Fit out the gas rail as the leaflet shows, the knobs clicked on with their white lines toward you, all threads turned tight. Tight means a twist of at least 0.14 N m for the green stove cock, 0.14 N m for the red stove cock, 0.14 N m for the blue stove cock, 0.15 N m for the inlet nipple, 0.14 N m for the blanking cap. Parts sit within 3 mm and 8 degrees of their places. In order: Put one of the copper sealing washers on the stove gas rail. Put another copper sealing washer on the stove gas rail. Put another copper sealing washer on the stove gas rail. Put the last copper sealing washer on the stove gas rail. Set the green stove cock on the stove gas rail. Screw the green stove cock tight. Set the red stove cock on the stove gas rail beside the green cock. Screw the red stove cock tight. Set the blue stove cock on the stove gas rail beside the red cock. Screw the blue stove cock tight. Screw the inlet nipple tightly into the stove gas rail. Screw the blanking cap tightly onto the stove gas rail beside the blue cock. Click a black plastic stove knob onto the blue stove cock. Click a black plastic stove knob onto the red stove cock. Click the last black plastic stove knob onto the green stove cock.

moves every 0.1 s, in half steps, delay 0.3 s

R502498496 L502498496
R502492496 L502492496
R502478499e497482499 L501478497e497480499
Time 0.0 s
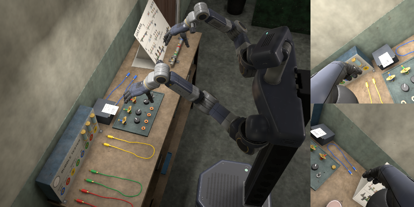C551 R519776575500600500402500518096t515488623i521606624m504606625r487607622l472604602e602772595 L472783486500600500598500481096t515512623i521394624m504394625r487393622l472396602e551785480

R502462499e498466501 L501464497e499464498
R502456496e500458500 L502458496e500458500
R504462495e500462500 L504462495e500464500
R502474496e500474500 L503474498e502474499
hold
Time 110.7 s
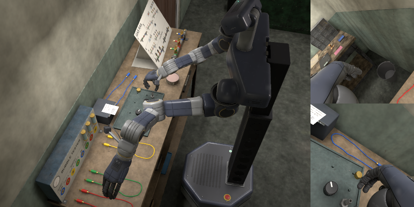C551 R483837550500600500413500549035t515522624i524572625m506572625r490540566l478539560e553815594 L454773377500600501558499581096t515512623i521394624m504394625r487393622l472396602e491766456

hold
hold
R502500503
R503500505
hold
hold
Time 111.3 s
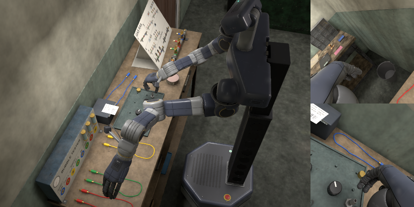C551 R483838549500600499413500549035t515522624i524572625m506572625r490540566l478539560e554816593 L454773378500600501558499581096t515512623i521394624m504394625r487393622l472396602e491766456

hold
R503516501503498501500
R503534501503496501500
R503546501501496502500
R503548501500496500500e524510502
R504542502e518506503
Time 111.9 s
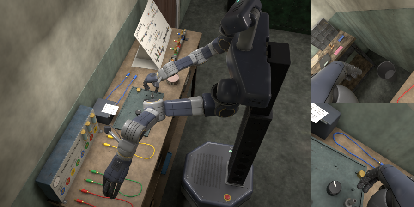C551 R483841550500600501412500548035t515522624i524572625m506572625r490540566l478539560e556817593 L454773378500600501558499581096t515512623i521394624m504394625r487393622l472396602e491766456

R502532503t500504500i500496500m500496500
R503518501m500495500
R503506501t500504500i500495500m500495500
Rt500504500i500495500m500495500
Ri500495500m500495500
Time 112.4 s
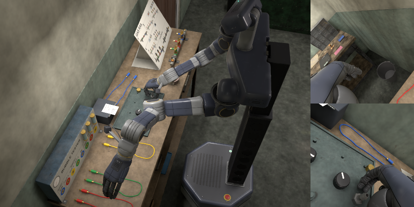C551 R483852550500600501411500546033t515523624i524571625m506571625r490540566l478539560e560819593 L454773378500600501558499581096t515512623i521394624m504394625r487393622l472396602e491766456

Rt500504500i500495500m500495500
Rt500505500i500495500m500495500
Rt500506500i500495500m500495500
Rt500507500i500495500m500495500
Rt500508499i500495500m500494500
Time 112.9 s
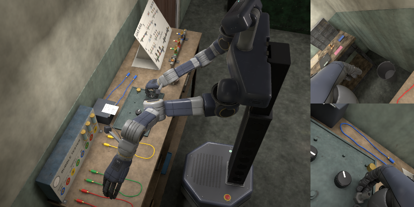C551 R483852550500600500411500546021t515526625i524562625m506562625r490540566l478539560e561819593 L454773378500600501558499581096t515512623i521394624m504394625r487393622l472396602e491766456

Rt501509498i499498499m500498499r500500499l501500499
R501502502t502517495i499495498m500495497r500500497l501500498
Rt503525492i498492496m499492495l501500497
Rt503525492i498490496m499490495r500500497
R501498502t502525492i498488496m499489495r500500497l501500497
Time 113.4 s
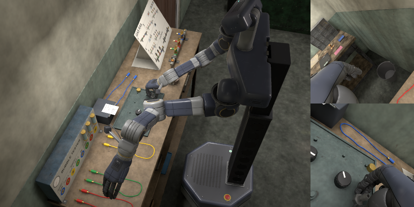C551 R483852550500600500411500546016t515527626i524558626m506558626r490540566l479539560e561819593 L454773377500600501558499581096t515512623i521394624m504394625r487393622l472396602e491766456

R501486502t502524492r500500497
R503468505499498503500t502520493i498489496m500491496r500500497l500500498
R511446522499490503500t501517495i498490497m500493497r500500497l500500498
R522434543500480500500l500500498
R536438570499462498500t501519494i498489496m499492496r500501497l500501498e569506528
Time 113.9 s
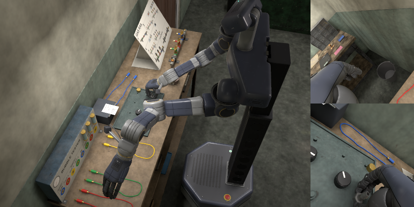C551 R483851550500600501411500546013t515530625i524559626m506558625r490540561l479539555e560819593 L454773378500600501558499581096t515512623i521394624m504394625r487393622l472396602e491766456

R546448594500446500500t502521493i497488495m499490495e606518517
R548460602501438502500t502523492i497487495l500501499e607502529
R547470600502434499500r500501499l500501499
R547478600501430497500
R549482604499424498500r499501499l500501499
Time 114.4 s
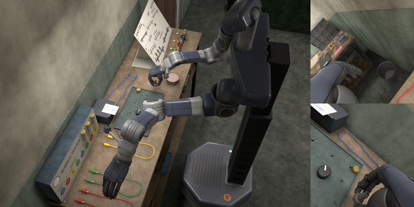C551 R491835567499600500401499514013t515530625i524558626m505557625r490541557l479540552e580819601 L454773378500600501558499581096t515512623i521394624m504394625r487393622l472396602e491766456

R552484609500422500500
R553484613500424500500
R553488610498430501500r500502499
R552494609498436501500e502448541
R543506589500452500500e499452536
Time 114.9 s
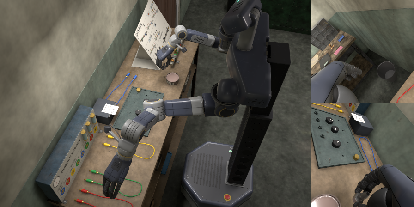C551 R504830596500600501415500448012t515530625i524559626m505557625r490542556l478542551e596806616 L454773378500600501558499581096t515512623i521394624m504394625r487393622l472396602e491766456

R528518558500472500500e497472518
R517520527500486500500t502520494i497488496m500492497
R507510507t501517495i498490496m500493497
hold
R501500497502500499500
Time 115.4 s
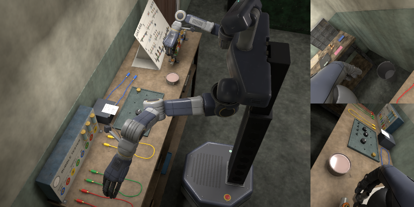C551 R514831618499600499444499417012t515530625i524559626m505557625r490543555l478542551e598797622 L454773378500600500558499581096t515512623i521394624m504394625r487393622l472396602e491766456

hold
R502506499499500498500
R500518500495500496500
R499528498
R501530497
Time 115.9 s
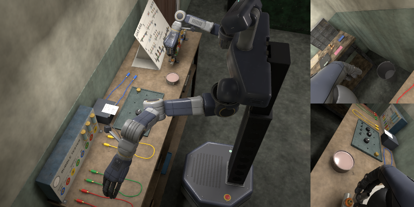C551 R515832619499600500446499416013t514530625i525558625m506558625r490543555l478542551e597797622 L454773378500600501558499581096t515512623i521394624m504394625r487393622l472396602e491766456

R502526499
R503520501
R503512498
hold
Rt502518495i497489496
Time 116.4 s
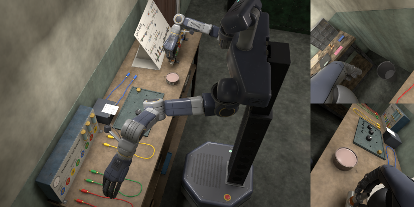C551 R514839619501600497446499416013t514530625i525558625m506558625r490543555l478542551e596800620 L454773378500600501558499581096t515512623i521394624m504394625r487393622l472396602e491766456

Rt503520494i497488496m500492497
Rt503523492i497487495m500491496
R503502501500528500500t503524492
R503502501500572500500e553534460
R504502500500600500500
R506504499500608500500t503522493
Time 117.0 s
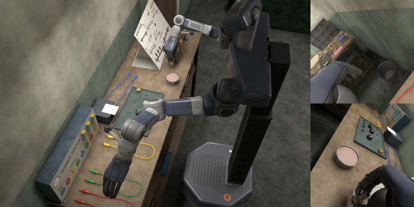C551 R514841619501600497439499420013t514530625i524558625m506557625r490543555l478542551e598802619 L454773378500600501558499581096t515512623i521394624m504394625r487393622l472396602e491766456

R503502498502580499500t502511497i499494498m500495498e536538443
R502502496503536498500t501500500i500501500m500499500
R495502496505508497500t501498500i500502500m500501500
R484502493t501498500i500503500m500502500
R482502483500500500500t501498500i500504500m500504500
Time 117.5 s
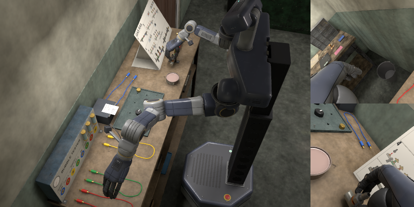C551 R514841619500600499402500481015t513529625i524559626m506559626r490543555l478542551e610812605 L454773378500600501558499581096t515512623i521394624m504394625r487393622l472396602e491766456

R486500466t502499499i500507500m500508500r500498502l500499502
R511500465t504503499r500499504l500499503
R546500483t505507499r500498507l501497504
R547498511t502505500l501499505e523514469
R516498535t500503500r500500504
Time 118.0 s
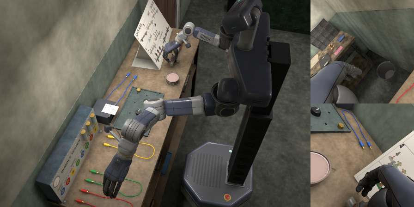C551 R512841615501600500402501481030t513520625i524565625m506565626r490542557l478541552e608812605 L455773378500600500558500581096t515512623i521394624m504394625r487393622l472396602e491766456

R496502551r500500502l500500503
R495502564r500500502
R481500542m499494498l500500502
R456500508i498494499m500498499r500500501
R461500475r500499501l501500501
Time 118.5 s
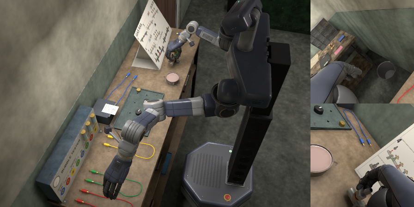C551 R517841623500600500402500480029t515526624i525572626m506569626r490541564l478539558e610813604 L454773377500600501558499581096t515512623i521394624m504394625r487393622l472396602e491766456

R493498462m500501500
R509498457
R505498450t504502500i500501500e507510484
R519498458t508506500
R547498481t507510499
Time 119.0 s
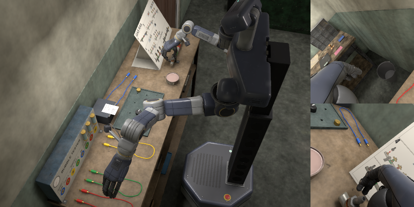C551 R511842620501600500402501481028t510524624i523567625m506567625r490540566l479539560e606813606 L454773378500600500558499581096t515512623i521394624m504394625r487393622l472396602e491766456

R544500511t502504499
R516502535t499500500r500500501
R498504555
R496502566
R481502542i500499500m500494499
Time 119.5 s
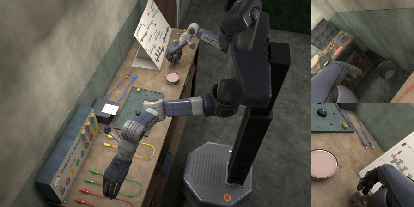C551 R518841615500600500402500481025t517528624i523568625m506569625r490540566l479539560e612815599 L454773377500600501558499581096t515512623i521394624m504394625r487393622l472396602e491766456

R456500505i499494499m500498500
R461498475
R493498462
R509498457
R505498450
